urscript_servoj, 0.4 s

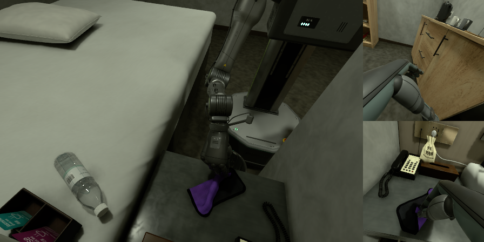R joints 20 13 96 21 -75 26, 686 -243 63, 3 37 -93, 98 -18 -4, 0, tips 18 47 150, 19 64 150, 8 53 75, -12 51 66, -26 50 60. L joints -16 18 132 -22 -72 117, 471 459 117, 81 -7 -59, -1 -100 10, 114, tips 18 13 147, 25 -124 148, 5 -124 149, -15 -125 145, -33 -123 122. Torso joints 517. Camera 1041 -340 670, -66 -15 -74, -27 96 5
servoj([0.3526, 0.2316, 1.6683, 0.3708, -1.3074, 0.4561]) # right
rq_move(255) # right
set_thumb([0.018, 0.047, 0.150]) # right
set_index([0.019, 0.064, 0.150]) # right
set_middle([0.008, 0.053, 0.075]) # right
set_ring([-0.012, 0.051, 0.066]) # right
set_little([-0.026, 0.050, 0.060]) # right
servoj([-0.2870, 0.3087, 2.3003, -0.3904, -1.2616, 2.0360]) # left
rq_move(0) # left
set_thumb([0.018, 0.013, 0.147]) # left
set_index([0.025, -0.124, 0.148]) # left
set_middle([0.005, -0.124, 0.149]) # left
set_ring([-0.015, -0.125, 0.145]) # left
set_little([-0.033, -0.123, 0.122]) # left
set_torso([0.517])

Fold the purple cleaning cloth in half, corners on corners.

servoj([0.3911, 0.1535, 1.5448, 0.3631, -1.2426, 0.3304]) # right
set_thumb([0.020, 0.074, 0.141]) # right
set_index([0.023, 0.041, 0.141]) # right
